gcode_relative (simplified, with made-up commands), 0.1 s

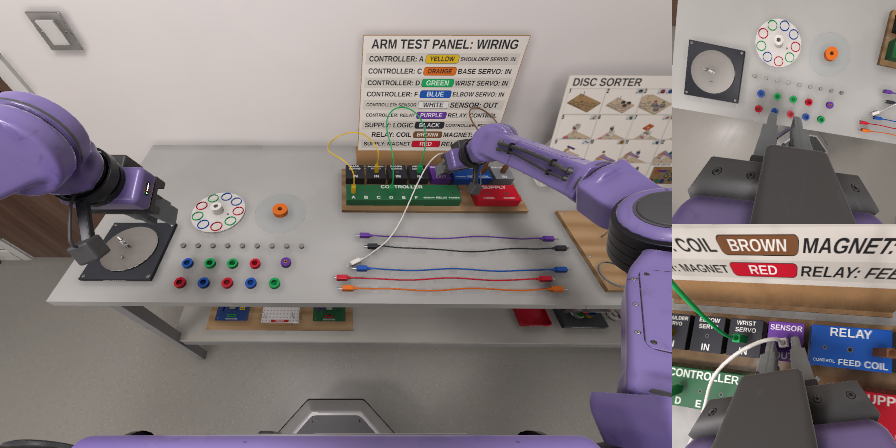R 752 -316 60, 54 14 -83, 25 -97 0, 21. L 421 291 245, 37 0 -93, 0 -100 0, 21. Head 0 52. Camera 125 0 594, 62 0 -78, 0 -100 0

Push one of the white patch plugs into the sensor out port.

T1 G91 G1 X-0.4 Y0.1 Z1.2 A0.0 B0.0 C0.0 S21.4
